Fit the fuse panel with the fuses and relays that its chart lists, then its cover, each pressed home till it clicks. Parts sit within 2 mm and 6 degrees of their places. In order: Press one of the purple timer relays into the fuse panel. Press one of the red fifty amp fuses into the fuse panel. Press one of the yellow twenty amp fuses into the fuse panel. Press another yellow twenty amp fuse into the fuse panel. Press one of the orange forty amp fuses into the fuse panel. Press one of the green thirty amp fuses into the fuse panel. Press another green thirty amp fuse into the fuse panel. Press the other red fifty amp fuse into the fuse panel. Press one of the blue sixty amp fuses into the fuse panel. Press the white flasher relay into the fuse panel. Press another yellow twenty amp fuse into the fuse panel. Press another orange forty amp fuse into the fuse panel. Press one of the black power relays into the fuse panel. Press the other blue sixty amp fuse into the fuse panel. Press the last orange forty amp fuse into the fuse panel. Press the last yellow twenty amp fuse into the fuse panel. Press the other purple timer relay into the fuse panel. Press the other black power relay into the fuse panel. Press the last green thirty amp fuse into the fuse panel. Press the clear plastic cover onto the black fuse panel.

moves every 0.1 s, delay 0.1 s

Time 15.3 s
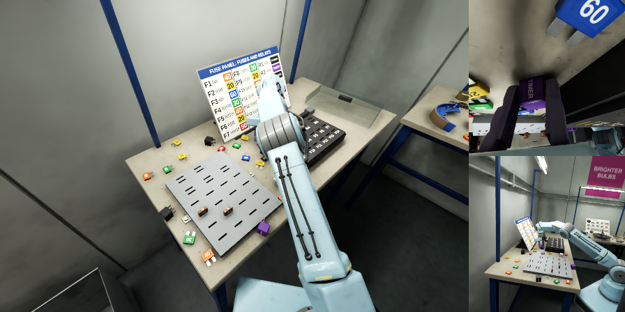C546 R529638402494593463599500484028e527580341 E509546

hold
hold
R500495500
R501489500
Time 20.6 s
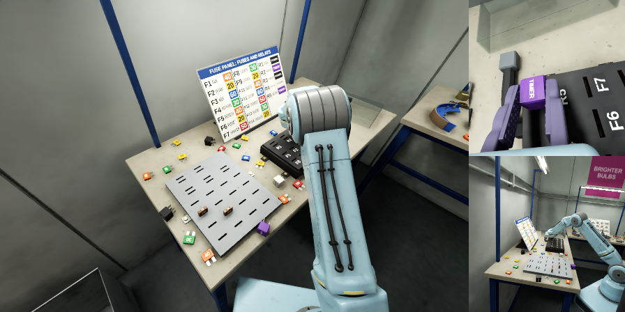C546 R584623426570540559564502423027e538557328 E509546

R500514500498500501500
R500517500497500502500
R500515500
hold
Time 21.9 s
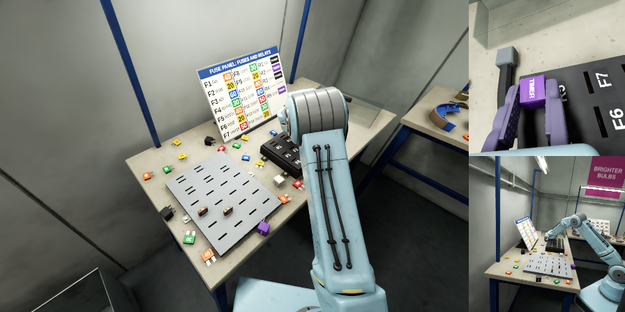C546 R584625426569540560564503424027e538558329 E509546

hold
hold
R499499500
R497494498
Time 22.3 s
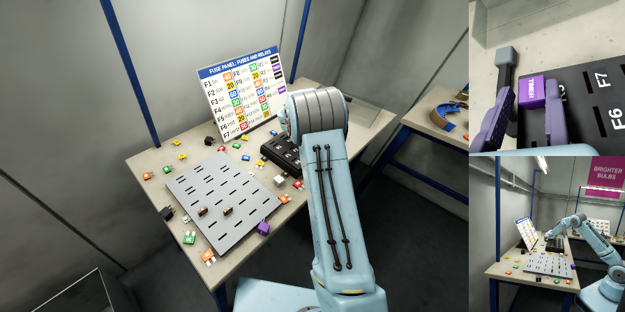C546 R584625425569541559564502423037e538558329 E509546

R494489494501501501500
R494484490505505503500
R499482488510511507500
R509485488518519513500
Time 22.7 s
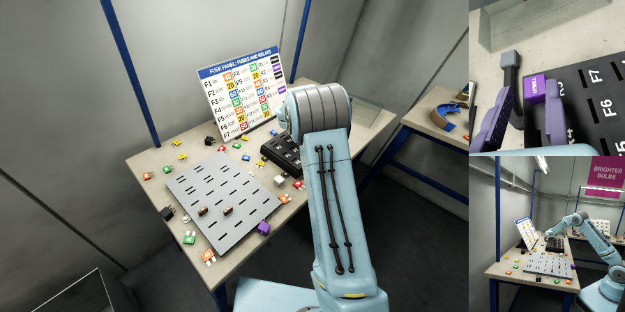C546 R582620422571540558560509420037e537555326 E509546

R519492488525525517500
R525495488528528518500
R526495487529529518500e513501503
R529494486529529517500
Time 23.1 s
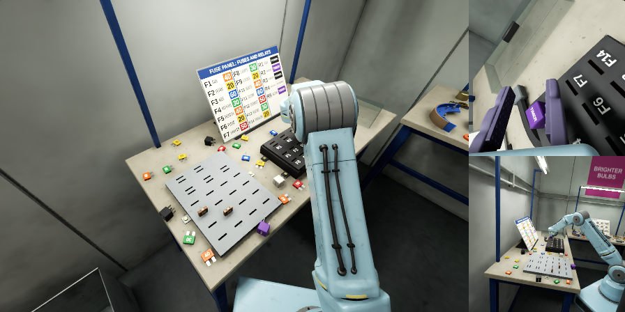C546 R591616417580540544520551416037e539554326 E509546

R533493484528529516500
R534493483527529515500
R536492482527529515500
R534493483528529515500
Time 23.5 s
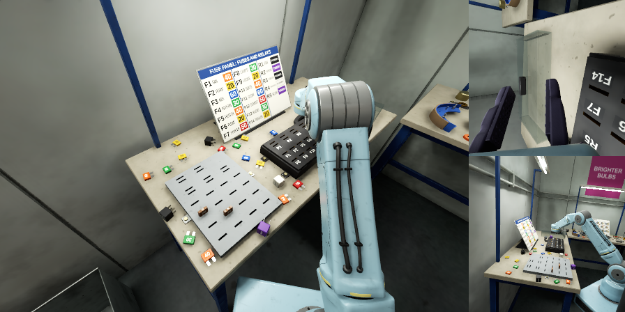C546 R605613410585546524471580448037e546554326 E509546

R530494485528529515500
R526495487528529515500
R523496488528529515500
R520497490527528515500
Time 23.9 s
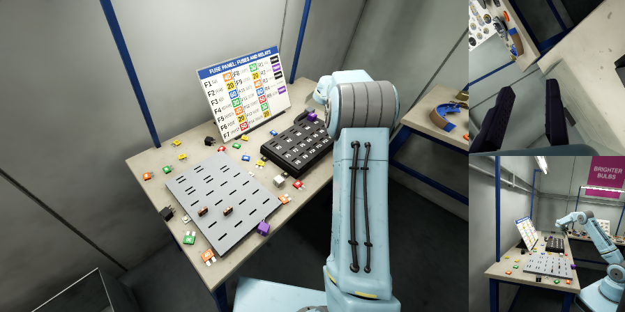C546 R618610403580559510440580505037e555553325 E509546

R517498492524526514500
R512498494518520511500
R507499496511513508500
R503499498505506504500
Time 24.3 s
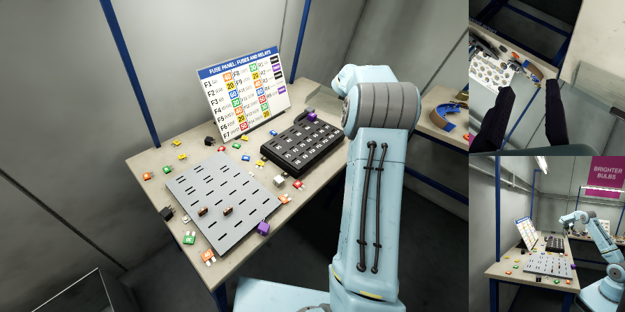C546 R624609400570571504437559550037e562552324 E509546

R501500499502502501500
R500500500
hold
hold
B500500505
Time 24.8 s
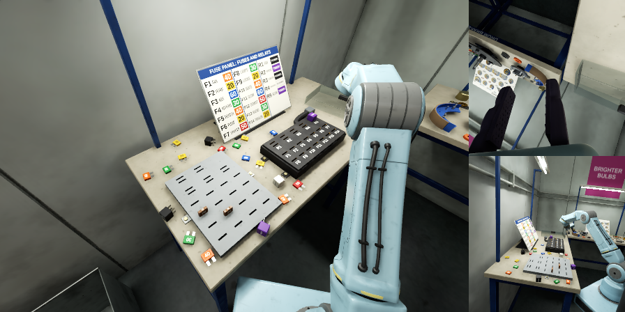C546 R625609400568573504437556554037e564552324 E509546

B500500515
B500500526
B500500536
B500500545
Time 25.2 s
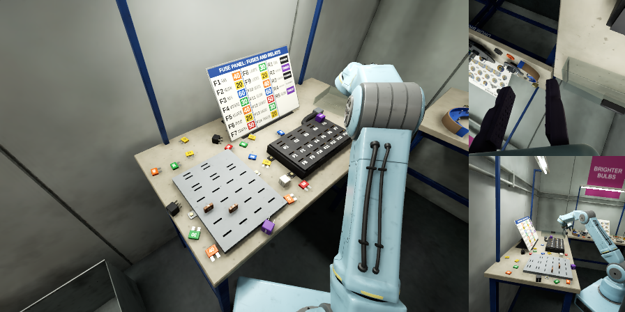C546 R625609400568573504437556554037e565552324 E509546

B500500554
B500500561
B500500568
B500500572
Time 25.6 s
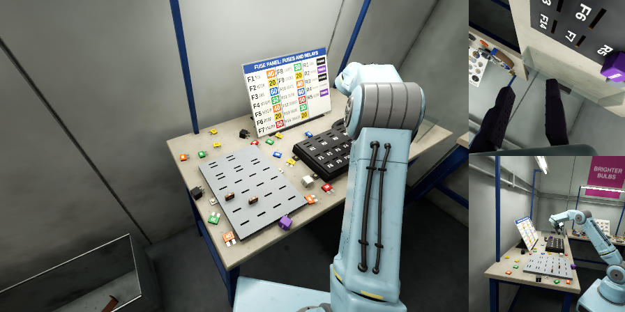C546 R625609400568573504437556554037e566552323 E509546

B500500575
B500500577
B500500577
B500500578
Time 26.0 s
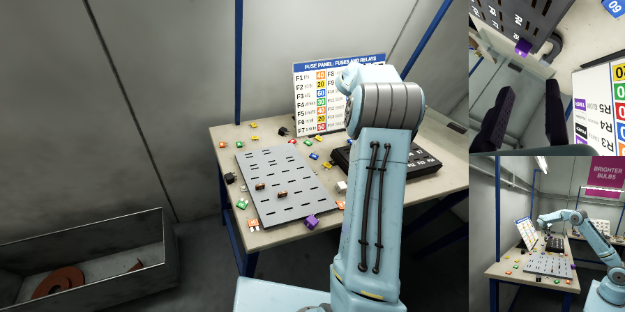C546 R625609400568573504437556554037e566552323 E509546

B500500575
B500500570
B500500565
B500500559
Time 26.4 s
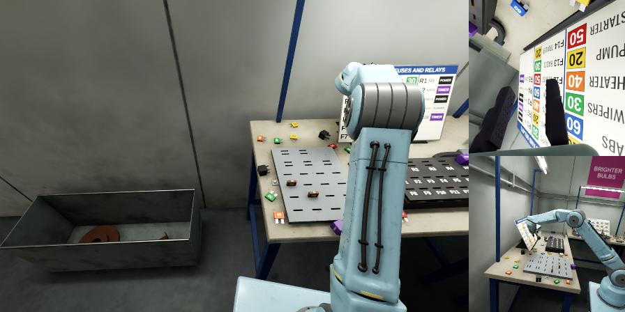C546 R625609400569573504438556554037e566552323 E509546

B500501551
B500501542
B500500533
B500499522
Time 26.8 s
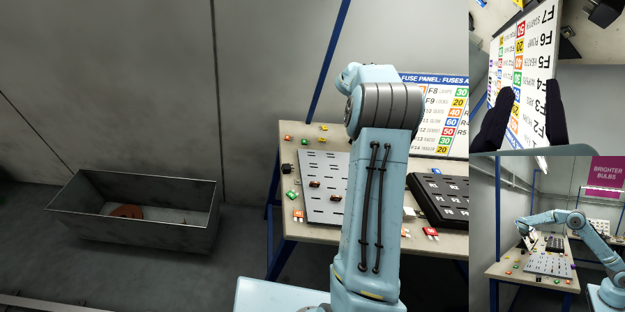C546 R625609400569573504438556554037e565552324 E509546

B500500511
hold
R500500500
hold
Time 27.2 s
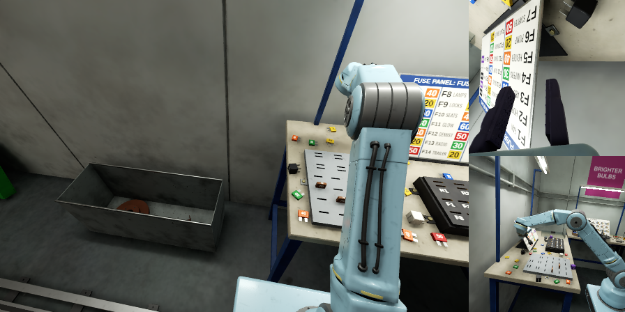C546 R625609400569573504437556554037e564552324 E509546

hold
hold
R501503498506510503500
R503507495513520505500
R504510493518529507500
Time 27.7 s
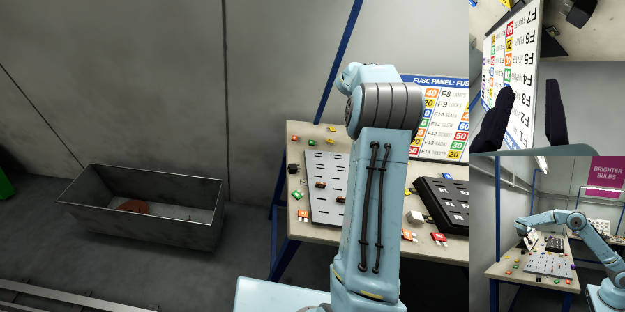C546 R625609400567574503440553560037e564553324 E509546

R504512492521536509500
R505515491522540509500
R506516490522540509500
R506518489520540508500
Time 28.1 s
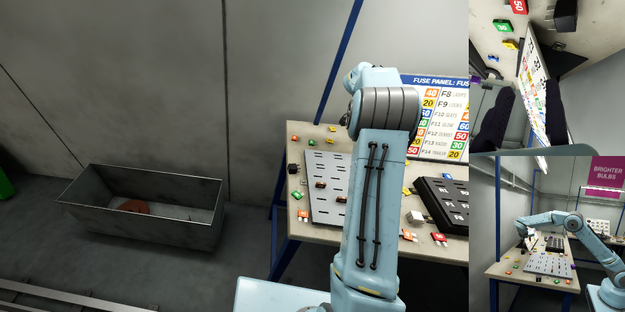C546 R627615396557582494477523594037e567556326 E509546

R508520487518541508500
R507521487517543510500
R507519487516543511500
R506517490515542512500
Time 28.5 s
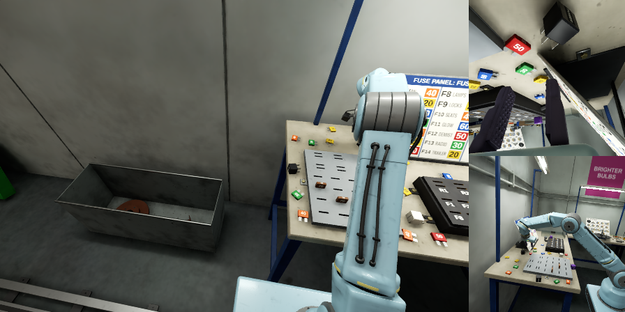C546 R630623391539591488538496592037e572559328 E509546

R504515492515542513500
R503513493513541513500
R502511494512538513500
R502508496509529511500
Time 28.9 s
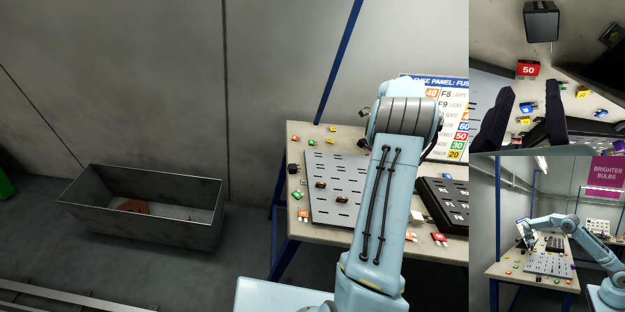C546 R632630387513599492587492549037e579561327 E509546

R501504498506519507500
R500503499503510504500e507498496
hold
hold
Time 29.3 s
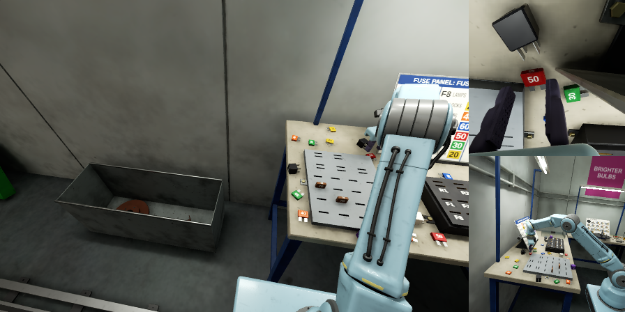C546 R633633386500600500598500517037e584561325 E509546

hold
R499507500500501500500
R498513500
R498515501
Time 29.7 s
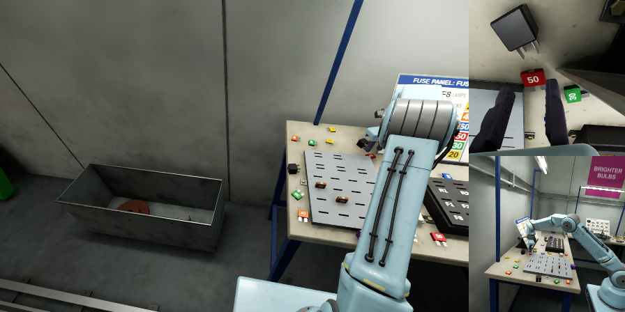C546 R633634386500600500599500517037e584561325 E509546

R499514500
R500511500
R500506500
R500503500
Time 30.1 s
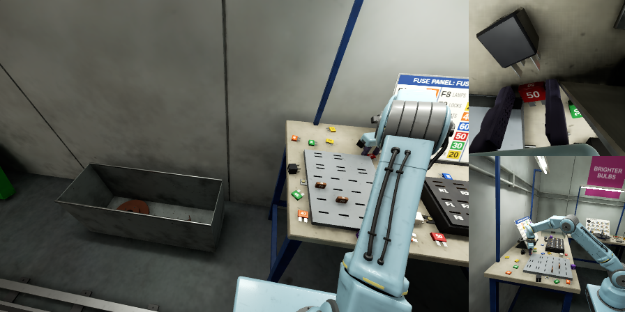C546 R632640386500600500599500516037e584563326 E509546

hold
hold
hold
R500499500500501499463
hold
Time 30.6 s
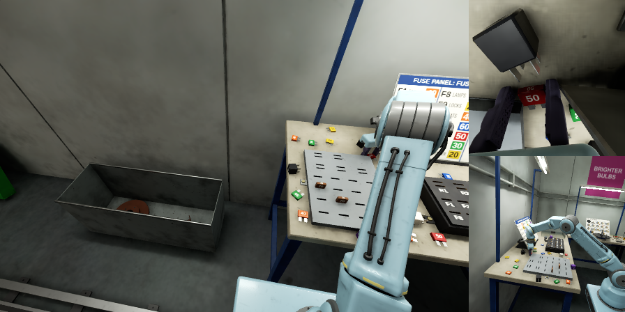C546 R632641386500600500599500516037e584563326 E509546

R500500500500500500500
hold
hold
hold
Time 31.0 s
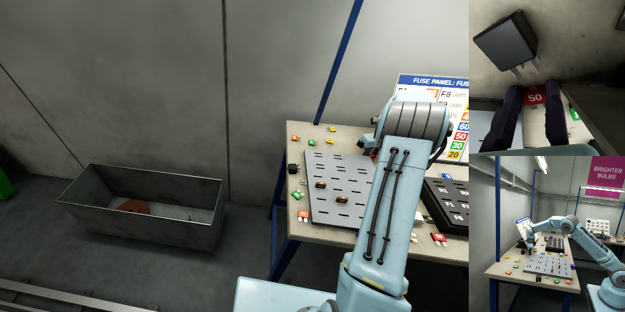C546 R632640386500600500599500516028e584563326 E509546

R500497500
R500491500
R496482498501496500500
R490472495503489499500
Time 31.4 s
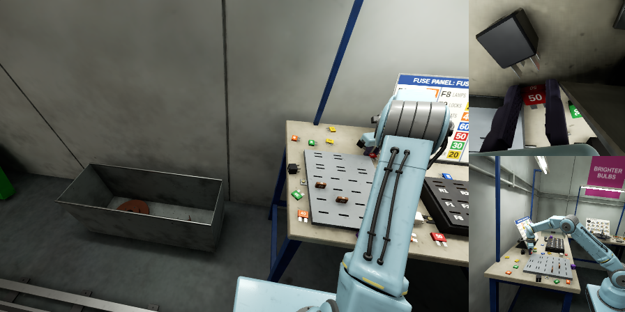C546 R632639386500600500599500516028e584562326 E509546

R479472489502480499500
R466483482499471500500
R465500482498471501500
R476515488498478500500
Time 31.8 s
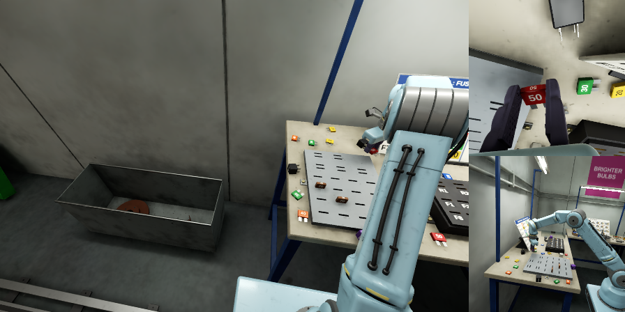C546 R623629381501600502590499544028e578551318 E509546

R488521494498487500500
R495516498499495500500
R499508499
R500504500
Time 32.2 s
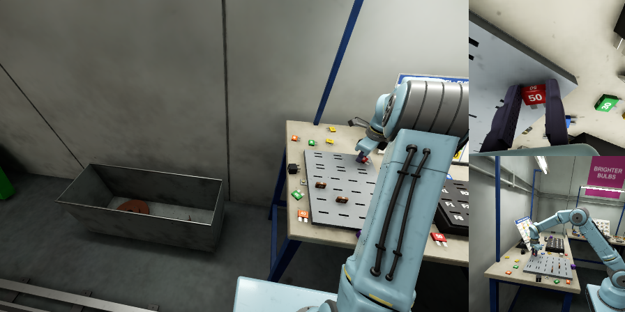C546 R616635378500600500578500563028e576549316 E509546

hold
hold
R500501500500500500510
R500499500
R501494501
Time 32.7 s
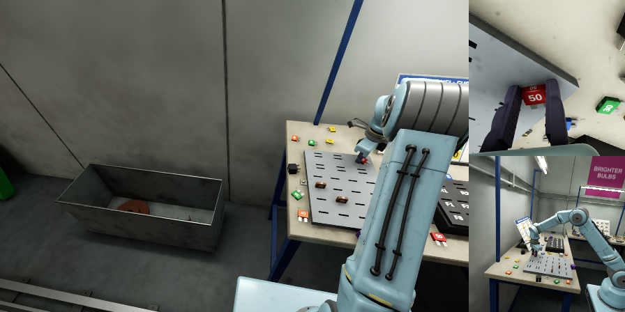C546 R616636377500600500578499563029e576549317 E509546

R502485502499500500500
R501474501493500497500
R500468500486499492500
R500480501480500484500
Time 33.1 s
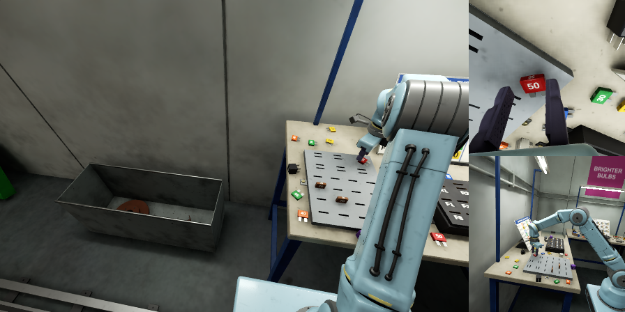C546 R616630378502600496578501563038e574548317 E509546

R501498502477501478500
R500507502483500483500
R500508500492500492500
R502505499
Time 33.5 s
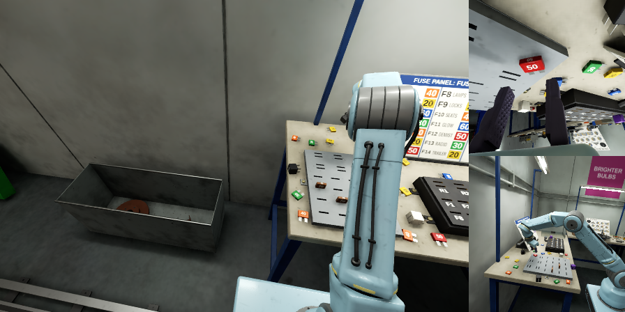C546 R617626378526591469578500563038e565556326 E509546

R500503501499500499500
hold
hold
R500507498
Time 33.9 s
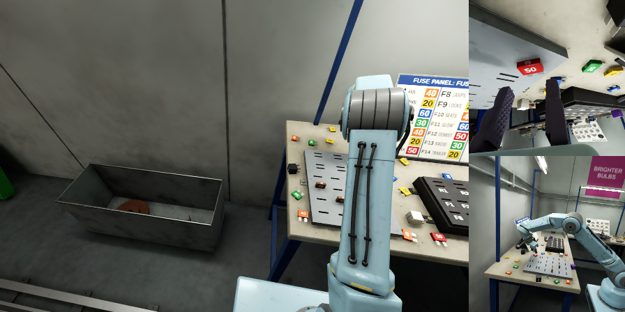C546 R617627378528590466578499563038e564557328 E509546

R501514496e505501500
R502516496e505502500
R502514496500500501500
R501510498
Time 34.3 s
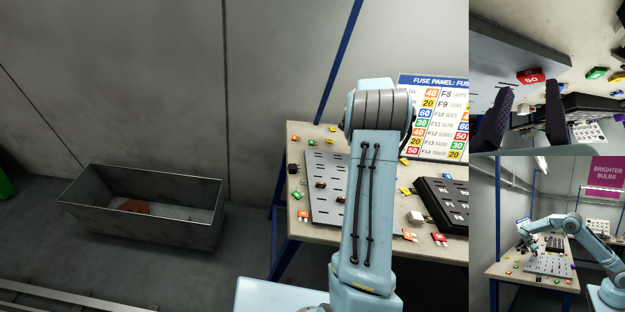C546 R617632377528590466578499563038e566558328 E509546

R501506499
R500503499
R500501500
hold
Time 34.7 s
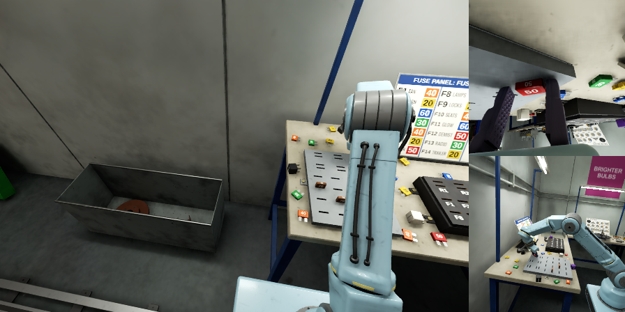C546 R618635376527590466578500563038e566558329 E509546

hold
R500500500500500500462
hold
hold
hold
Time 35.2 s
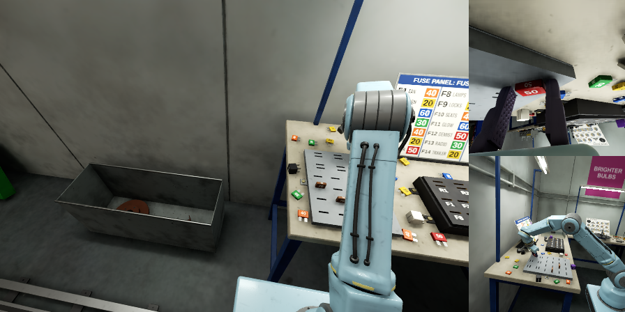C546 R618635376527590466578500563032e566558329 E509546

hold
hold
R500498500
R500493499
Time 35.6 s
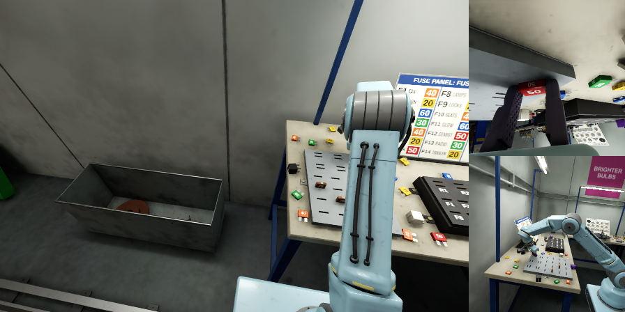C546 R618635376527590466578500563028e566558329 E509546

R503486498501501501500
R513480492507505505500
R526478485514509510500
R538480476519512514500
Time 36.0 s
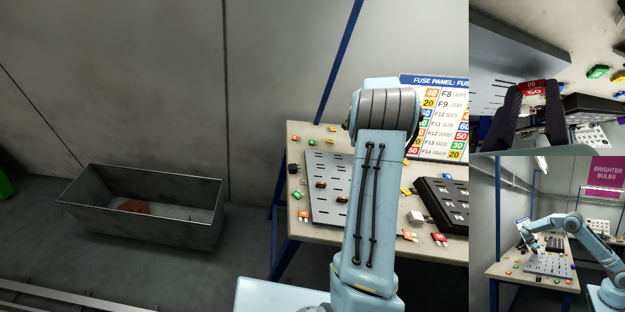C546 R620630375523592469580500560028e569555325 E509546

R545485472520514516500
R551488469521514516500
R552491469520513513500
R554493467519512510500
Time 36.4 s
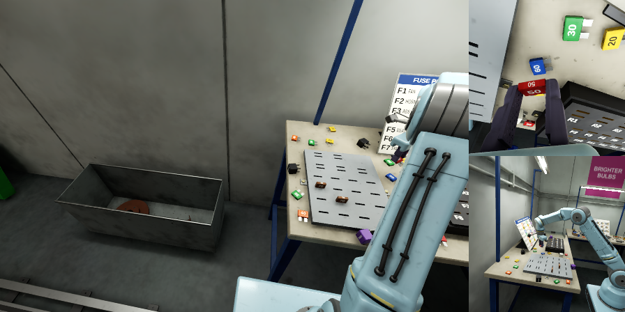C546 R639622363498600496590504543028e586547310 E509546

R555494468518511508500
R556495467518511505500
R557496467518511503500
R557496467519511501500
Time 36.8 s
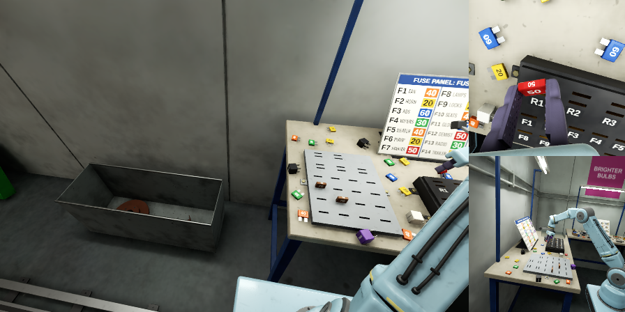C546 R663619349488596525596505528028e603547296 E509546

R557497468520511500500
R556497469522511500500
R556498469525512499500
R556498469528513499500e535520456
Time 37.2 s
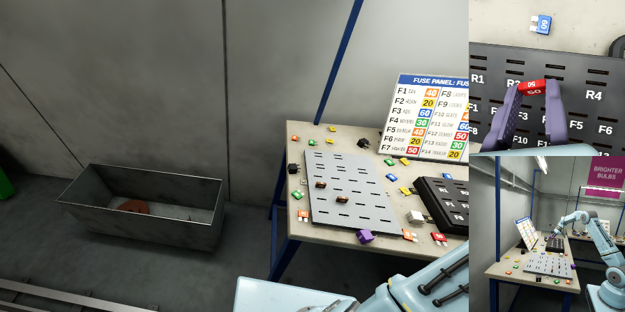C546 R689618335493584554599500512028e618553282 E509546

R553498471528513499500
R547500474525513499500
R537502481521511499500
R524503488514508500500
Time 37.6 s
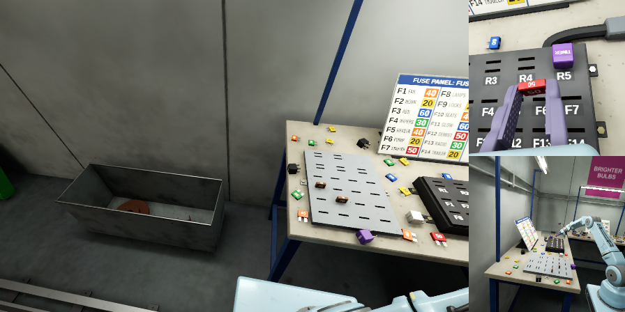C546 R712617322508556583600498492028e632563265 E509546

R512504494507504500500
R503502499
R501501500501500500500
R500501501
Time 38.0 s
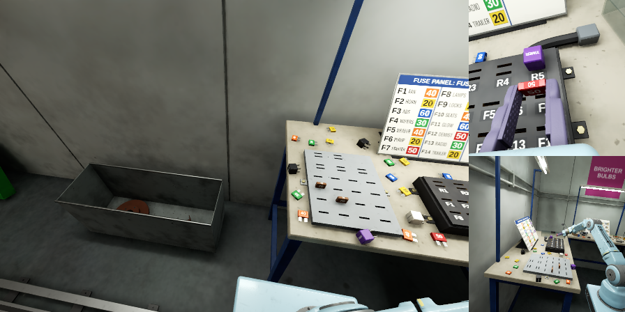C546 R719618318515544589599500484028e636568260 E509546

hold
hold
hold
R501506501
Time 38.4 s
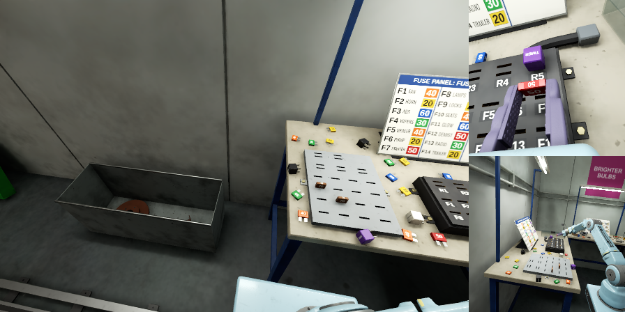C546 R719618318514543589599500484028e636568260 E509546

R501511502
R501513502
R500511501
R500511500
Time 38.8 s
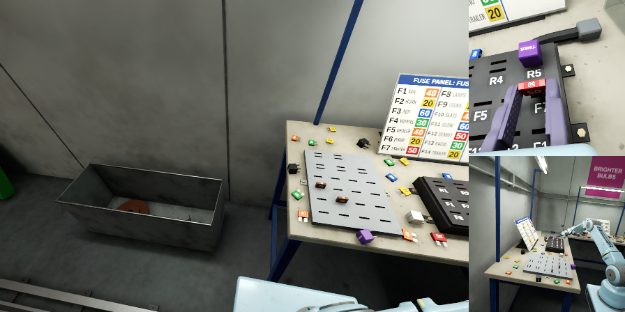C546 R719623319514544589599500484028e637570260 E509546

R500511500499500500500
R500512500498500501500
R500513500497500501500
R500512500
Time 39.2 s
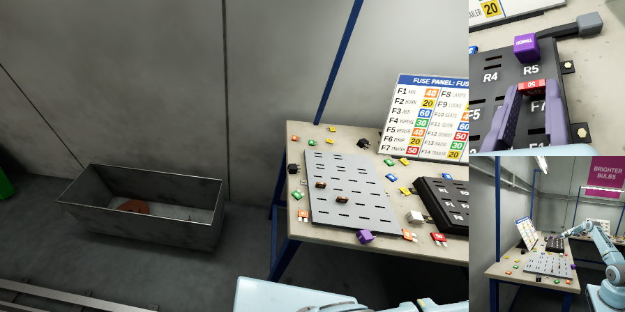C546 R720625319514544589599500484028e639571260 E509546

hold
hold
E493499
E470495
E437490
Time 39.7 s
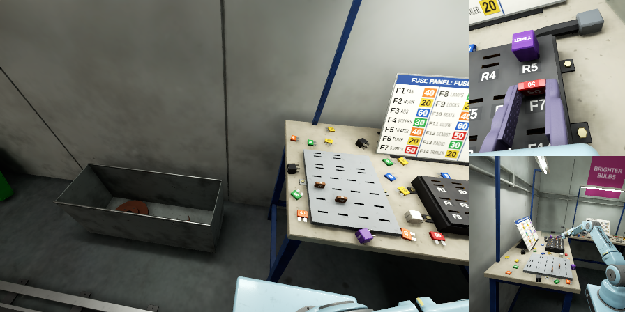C545 R718626323513544589599500485028e638572263 E508545

E404486
E382483
E374482
E382482
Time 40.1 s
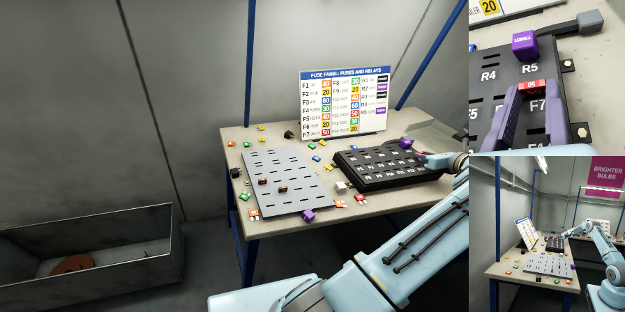C542 R663628401477544587597500526028e613573315 E485542

E406486
E441491
hold
hold
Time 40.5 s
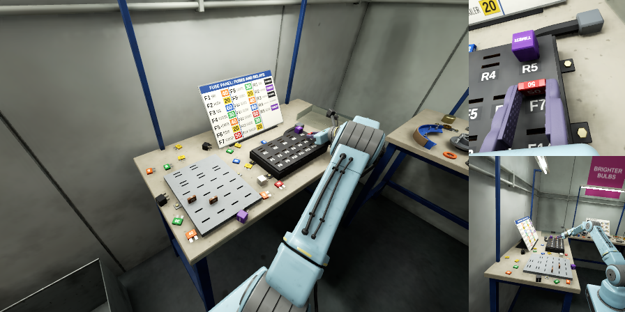C539 R585629450446544571580500561028e572574351 E463539

hold
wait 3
R500503500499500499500
R500500500500500500510
R500499500
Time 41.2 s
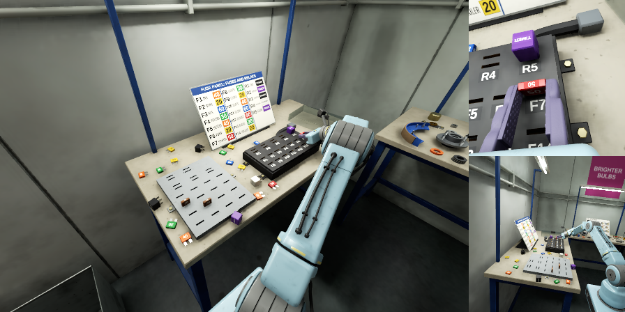C538 R580629451444544570578500562028e569574352 E462538

hold
hold
R500499499
R502494497
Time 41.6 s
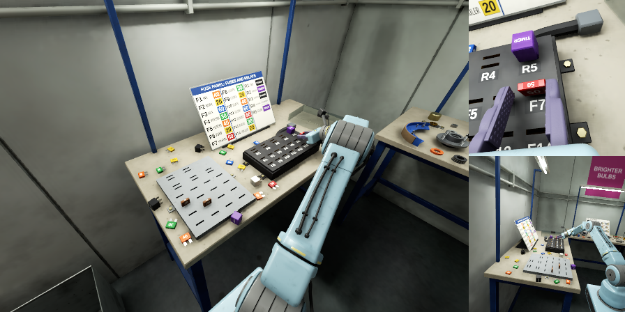C539 R580629451444544570578500562038e569574352 E462538

R504489494500499499462
R497485491500494493500
R486484490499488485500
R472489492499482476500
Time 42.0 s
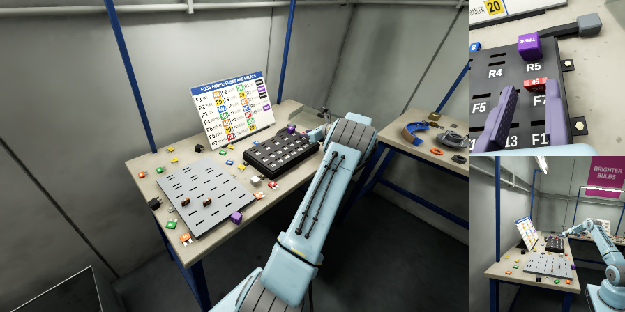C539 R580625449444547568576496565028e568571350 E462538

R462497494498477470500
R455501495498475469500
R453501495499475470500
R449502495499475471500
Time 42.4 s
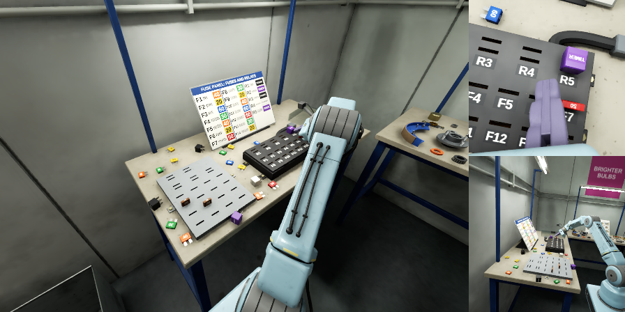C539 R565622446449570549545472585000e555563351 E462538

R446503495498476473500
R444503496499477475500
R444503497500478477500
R445505497501477477500
